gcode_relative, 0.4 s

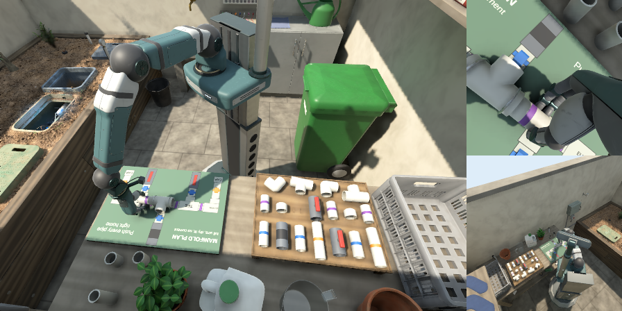R 572 141 929, -46 -40 -80, 60 53 -60, 27, tips 15 25 124, 24 67 126, 6 67 125. Base. Camera 537 697 1732, -39 -47 -79, -75 67 -2

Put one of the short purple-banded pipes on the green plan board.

G91 G1 X-5.1 Y6.0 Z-1.3 A0.0 B0.0 C0.0 S12.0
